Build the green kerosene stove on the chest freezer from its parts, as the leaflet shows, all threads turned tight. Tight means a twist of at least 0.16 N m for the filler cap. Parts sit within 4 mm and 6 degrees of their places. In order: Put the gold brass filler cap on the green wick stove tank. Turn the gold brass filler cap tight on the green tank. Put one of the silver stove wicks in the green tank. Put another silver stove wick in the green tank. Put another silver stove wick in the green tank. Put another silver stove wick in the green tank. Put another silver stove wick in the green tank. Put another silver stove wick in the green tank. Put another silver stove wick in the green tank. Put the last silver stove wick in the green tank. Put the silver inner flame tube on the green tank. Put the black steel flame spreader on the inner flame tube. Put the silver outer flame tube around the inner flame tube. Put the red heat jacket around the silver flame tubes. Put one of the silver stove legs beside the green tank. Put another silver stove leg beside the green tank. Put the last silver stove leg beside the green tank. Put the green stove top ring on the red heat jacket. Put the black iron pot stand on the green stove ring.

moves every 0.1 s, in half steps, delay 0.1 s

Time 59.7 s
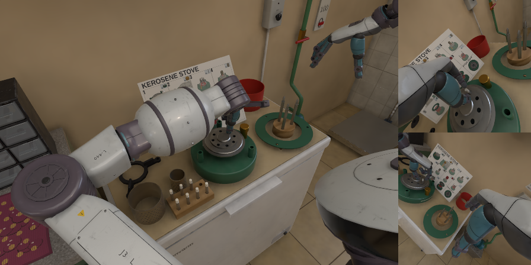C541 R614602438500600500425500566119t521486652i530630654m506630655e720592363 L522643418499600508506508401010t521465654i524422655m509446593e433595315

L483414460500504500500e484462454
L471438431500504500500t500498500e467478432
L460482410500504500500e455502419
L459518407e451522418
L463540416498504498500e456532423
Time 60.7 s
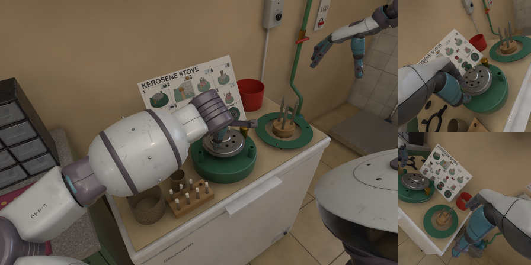C541 R614602438500600500425500566119t521486652i530630654m506630655e720593363 L509637387500600509500509400007t521462654i524422655m509446593e418596284

L474548437500504500500e476536428
L474546439e480534428
L474546439e480536424
L476550443498502498500e484534427
L485552462
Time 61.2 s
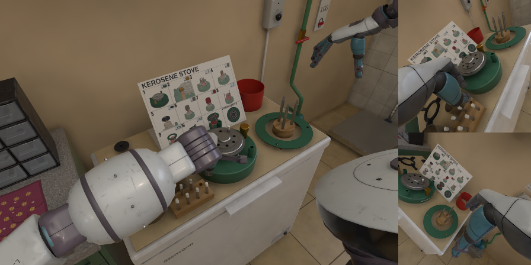C541 R614602438500600500425500566119t521486652i530630654m506630655e720593363 L502648372500600510499510400007t521462654i524422655m509446593e413605266

L494552483498502500500
L497546496
L500534500
L500516500
hold
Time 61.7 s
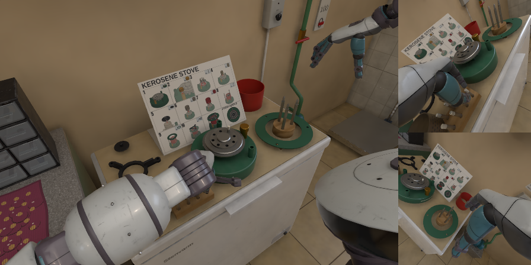C541 R614602438500600500425500566119t521486652i530630654m506630655e720592363 L500660366500600509497509400007t521462654i524422655m509446593e411612260

hold
hold
Lt500499500
L500502502t500495500i500503500
Lt500494500i500504500
L500502500t500494500i500505500
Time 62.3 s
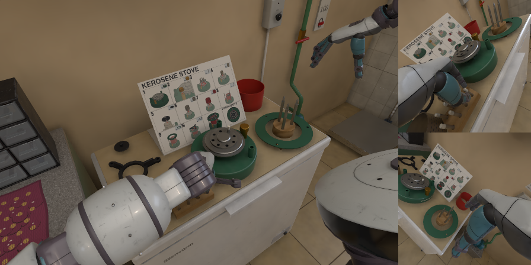C541 R614602438500600500425500566119t521486652i530630654m506630655e720592363 L500661366500600509497509400006t522461654i524423655m509446593e411612260

L500502500t500494499i501505500
Lt500495500i501505500
L500502500t500499500i500501500
L500502500t500496498i500505498m500500498
Lt501491497i501509497m500501496
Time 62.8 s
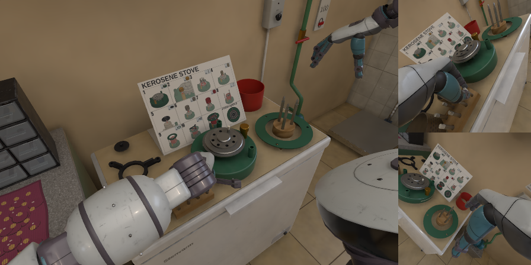C541 R614601438500600500425500566119t521486652i530630654m506630655e720592363 L500661366500600509497509400000t522455654i524428655m509446593e411612260

Lt501488496i502511496
Lm500500496
Li502511496m500500496
L500492500m500500496
L500478500m500500496
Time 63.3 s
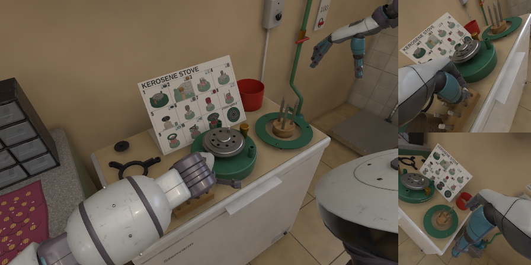C541 R614602438500600500425500566119t521486652i530630654m506630655e720592363 L500661366500600509497509400000t521454653i524429654m509446587e411613260

L500456502
L503434506500502500500t502489497m500500496e507464505
L507414509500504500500e509450509
L510400515500504500500m500499497
L513394522500506500500
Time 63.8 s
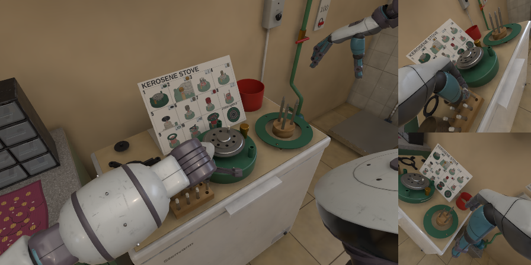C541 R614602438500600500425500566119t521486652i530630654m506630655e720592363 L501649367500600509496509400000t521454653i525430654m509446582e412606261

L516394528500508500500
L521400538500508500500t503488496i501510497m500499498e520446546
L529410551500508500500e524444557
L539430567498508500500
L549456582500506500500
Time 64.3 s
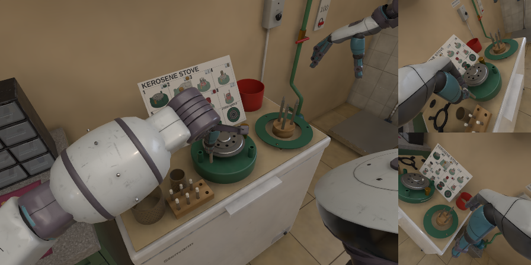C541 R614601438500600500425500566119t521486652i530630654m506630655e720592363 L505625374501600509491509401000t521453653i524429655m509445579e416593270

L552486592500506500500
L553512594502506500500e537488598
L552532590502506500500e536498592
L550548586502506500500e534510586
L544552575502506500500e528520575
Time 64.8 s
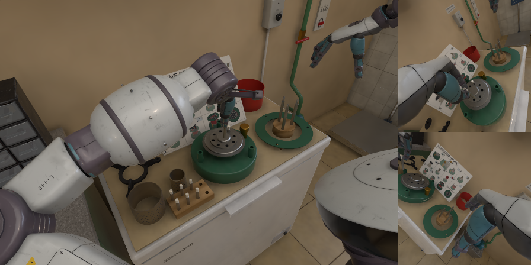C541 R614602438500600500425500566119t521486652i530630654m506630655e720592363 L517619395501600508485508401000t521453653i524429655m509445578e425588295

L534550560502506500500e522522558
L524540541e515516538
L514528526
L508516513
hold
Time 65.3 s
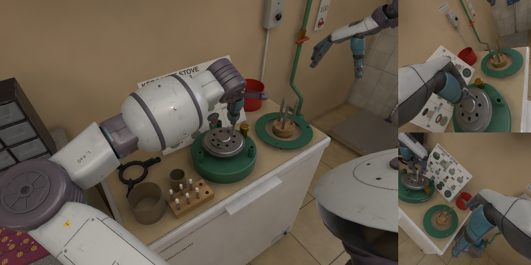C541 R614602438500600500425500566119t521486652i530630654m506630655e720592363 L526631411501600508481508402000t521453653i524429655m509445578e431591309

L500502500502502500500
hold
hold
hold
Lt503490497
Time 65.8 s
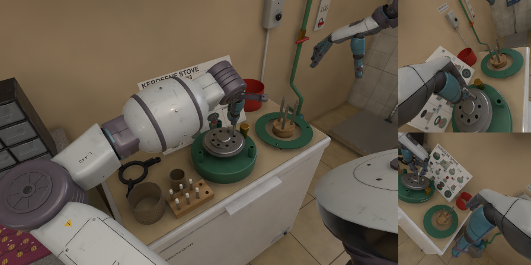C541 R614602438500600500425500566119t521486652i530630654m506630655e720592363 L526632412501600509480509402000t521453653i524429655m509445578e431592309

hold
hold
L500502502
L502506502
L502510502
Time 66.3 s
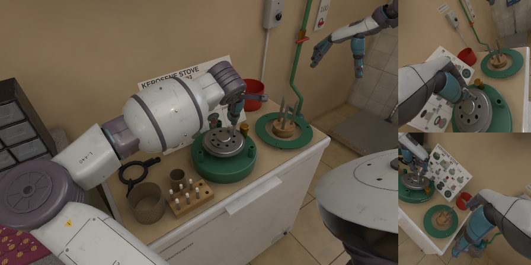C541 R614601438500600500425500566119t521486652i530630654m506630655e720592363 L527632412501600509480509402000t522453653i524429655m509445578e431592310

L500514500
L500520500
L500528500
L500540500
L500548500e494520501
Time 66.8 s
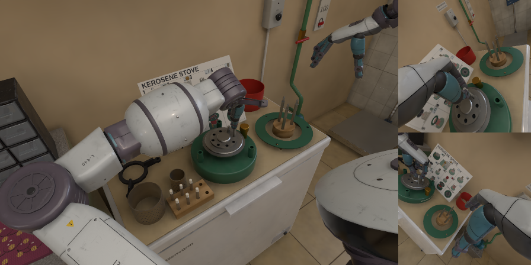C541 R614601438500600500425500566119t521486652i530630654m506630655e720592363 L527636412501600509480509402000t522453653i524429655m509445578e430595310

L500546500e494520501
L500538500e496514501
L500524500
L500512500
hold
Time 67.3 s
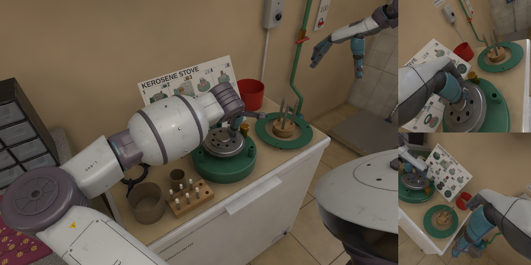C541 R614602438500600500425500566119t521486652i530630654m506630655e720593363 L527646412501600509480509402000t522453653i524429655m509445578e429599311

L500502500
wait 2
L500500500t501495498i501506498
Lt500501500i500501500
L500498500i500499500
hold
Lt501500500i500499500
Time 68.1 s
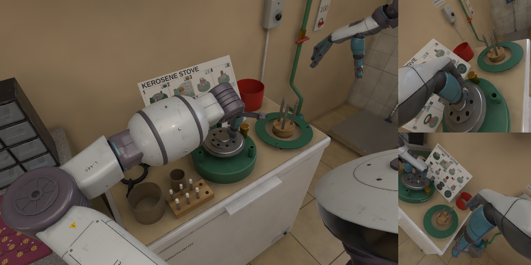C541 R614602438500600500425500566119t521486652i530630654m506630655e720592363 L527646412501600509480509402000t522455653i524428655m509445578e429599311

Lt501501500i500499500
Lt500505500i499495500m500500501
Lt499507500i499494500m500500502
Lt499505500i499496500m500501509
Li500499500m500501506
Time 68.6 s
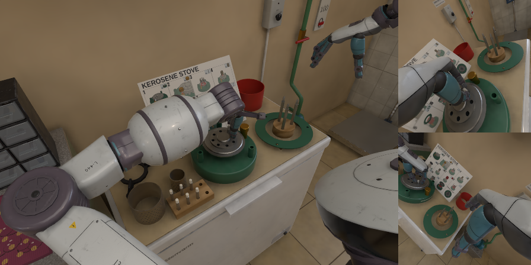C541 R614602438500600500425500566119t521486652i530630654m506630655e720592363 L527646412501600509480509402003t522458653i524424655m509445579e429599311

L500492500m500503506
L500476500m500502505
L497452496500498500500
L491428491500496500500e504460485
L474428473500494500500m500499502
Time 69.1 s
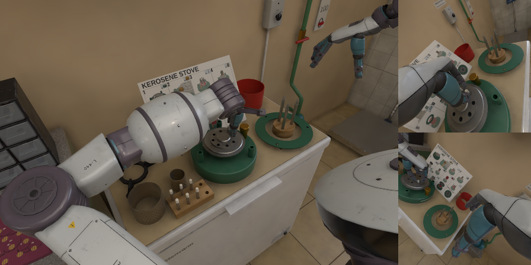C541 R614602438500600500425500566119t521486652i530630654m506630655e720592363 L527641412501600509480509402006t521462653i523422655m509448590e429597310

L451450446500492500500
L434486428500492498500
L428512427500492498500m500499502e456516409
L435530432498492500500e461522416
L444532441498494500500e467520422
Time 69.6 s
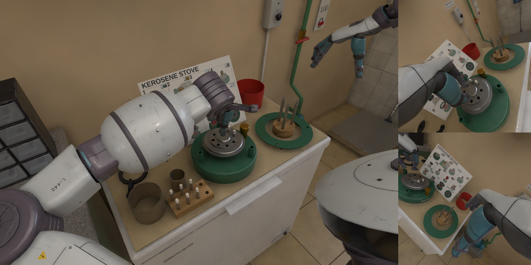C541 R614601438500600500425500566119t521486652i530630654m506630655e720593363 L515632399502600510486510401007t521462653i523422655m509447592e422595294

L451534448498494500500
L451534450498494500500
L453538450498494500500
L453538448498494500500
L453538450498494500500e482526428
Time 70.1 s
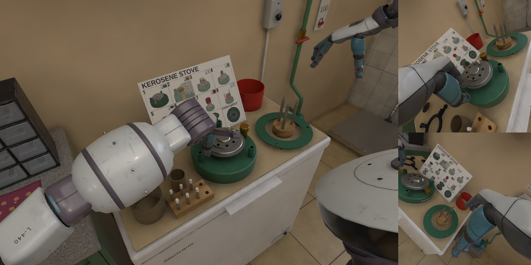C541 R614602438500600500425500566119t521486652i530630654m506630655e720593363 L503640386501600509491509401007t521462653i523422655m509446593e415602275

L453536450500494500500e486522421
L453538450500494500500
L453538450
L463542461498496500500
L481548480
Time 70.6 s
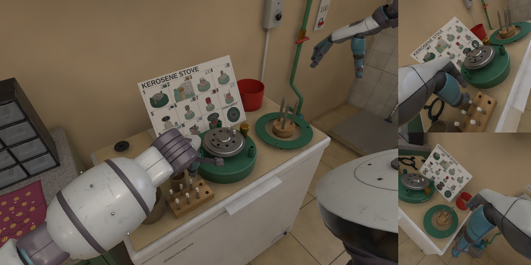C541 R614602438500600500425500566119t521486652i530630654m506630655e720593363 L490650372501600509497509401007t521462653i523422655m509446593e411609255

L496548497
L500538502
L500522502
L502510500
hold
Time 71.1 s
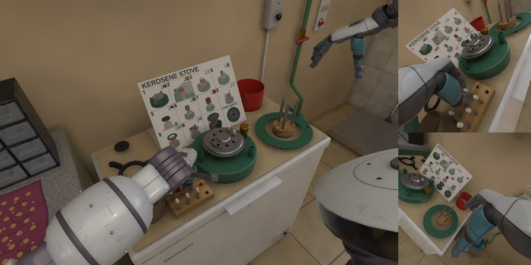C541 R614602438500600500425500566119t521486652i530630654m506630655e720592363 L487660370500600508498508400007t521462653i523422655m509446593e411614252

L500500500
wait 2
Lt500497500i500504500
L500500500t500495500i500506500
L500502500i501506500
Lt500496500i501506500
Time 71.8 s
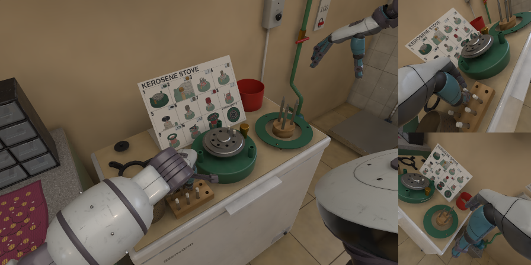C541 R614601438500600500425500566119t521486652i530630654m506630655e720592363 L488661370500600509498509400004t521460653i524424655m509446593e411614252

L500504500t500496500i501506500
Lt500498500
Lt501497499i501505498m500500499
Lt501492497i501508496m500500496
Lt501490496i501509496
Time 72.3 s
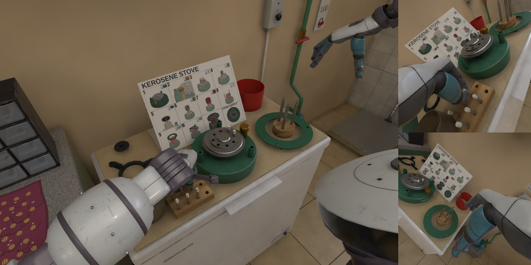C541 R614601438500600500425500566119t521486652i530630654m506630655e720592363 L488661370500600509498509400000t521457654i525431656m509446593e411615252

Lt501494498i501505498m500500496
Lt501496499i501504499m500500496
L500492500m500500496
L500480500m500500496
L500458502m500500496e504476501
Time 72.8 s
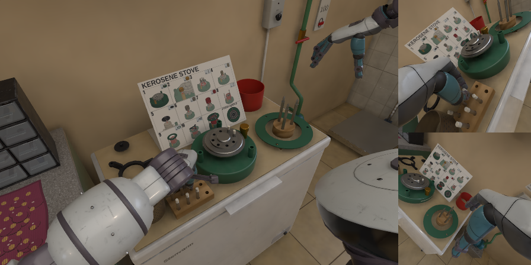C541 R614602438500600500425500566119t521486652i530630654m506630655e720592363 L488661370500600508498508400000t521456653i525430655m509446586e411615252

L503436506e503466506
L508416511500498500500e504458516
L510402517e508452527
L514402526500496500500
L521402538
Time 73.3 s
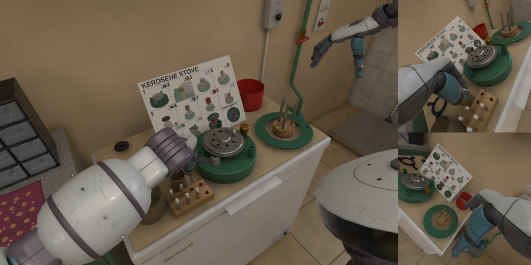C541 R614601438500600500425500566119t521486652i530630654m506630655e720592363 L489644372501600509499509400000t521456653i525430655m509446582e412606255

L529414553498496500500i500505498m500499499
L537428566498496500500e523444586
L545448579500496502500t501495499e529450597
L550468586502496502500t501496499i501504499e533458600
L552486592502496500500t501494499i501505499e538468604
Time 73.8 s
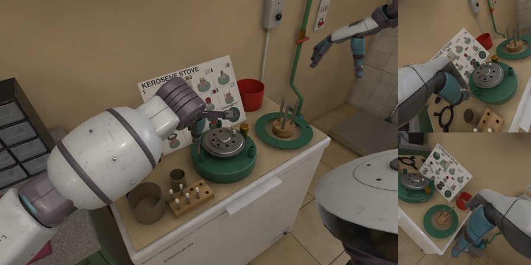C541 R614602438500600500425500566119t521486652i530630654m506630655e720592363 L496624385500600508502508400000t521456653i524430655m509445581e417593274

L553500594500496500500t501493498i501507498m500500499e540476602
L553512594t501492498i501508498m500499498e542488601
L552524592502496500500i501510497e543494595
L545534581t502491497i502511496e539498580
L535538564t502490497m500500499e531510565
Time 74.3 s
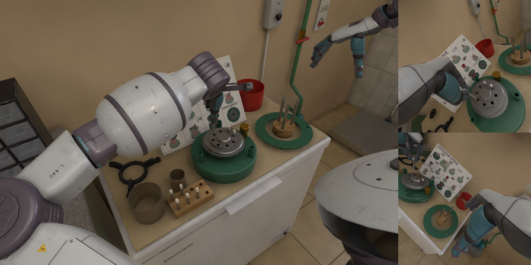C541 R614601438500600500425500566119t521486652i530630654m506630655e720592363 L509624409500600507505507400000t521455653i524431655m509444580e427588300

L524534543504498501500e520512544
L513528524
L506516511
Lt501493498i501506498
Lt501496499i500503499
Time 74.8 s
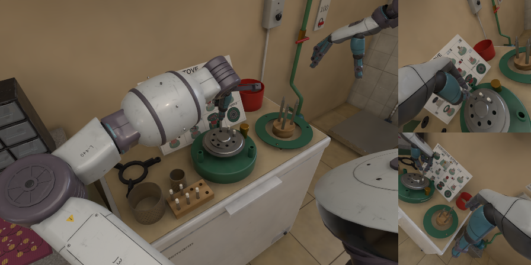C541 R614602438500600500425500566119t521486652i530630654m506630655e720592363 L515631419499600509506509401000t522455653i525431655m509444579e432590310

Lm500500501
Li500504499m500501502
hold
hold
hold
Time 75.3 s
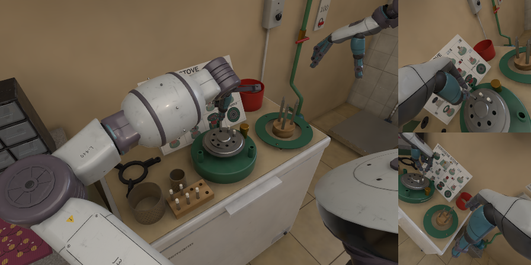C541 R614602438500600500425500566119t521486652i530630654m506630655e720592363 L515631419499600509506509401000t522455653i524430655m509445580e432590310

L500502500
L500506498
L500510498
L500514500
L500522500
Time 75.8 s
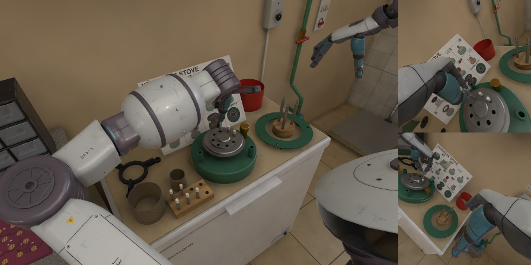C541 R614602438500600500425500566119t521486652i530630654m506630655e720592363 L515632419499600509506509401000t522455653i524430655m509445581e431590310

L500530500
L498540500
L500546500e494518501
L500546500e496516503
L500538500e496512501
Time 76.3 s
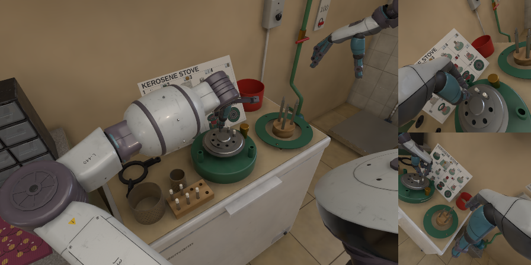C541 R614601438500600500425500566119t521486652i530630654m506630655e720592363 L515642419499600509506509401000t522455653i524430655m509445581e430595311

L500524500e498512502
L500514500e500506502
Lt500497499i501506498m500500501e498506500
Lt500496499i501508497m500499500
Lt500495499i501509497m500499499
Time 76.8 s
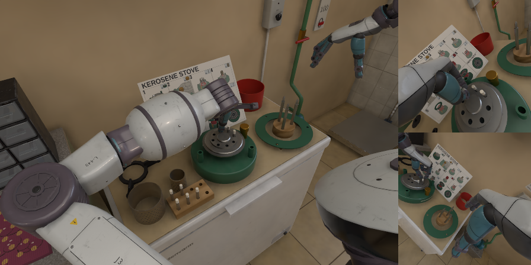C541 R614601438500600500425500566119t521486652i530630654m506630655e720592363 L515646419499600509506509401000t522454652i524429655m509445581e430597311

Lt500494498i501510497m500499498
Lt500493498i502511497
Lt500496499i501506498
Lt501500500i500500499m500500501
L500500498t500501500i500499500
hold
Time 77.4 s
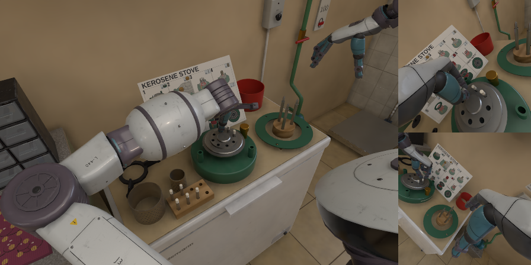C541 R614602438500600500425500566119t521486652i530630654m506630655e720592363 L515646419499600509506509401000t522454652i524429655m509444579e430597311

L500498500t500502500i500500499
Lt500503500i500500499
Lt500507500i499495499m500501501
Lt500509501i499494500m500499504
Lt499510501m500501508
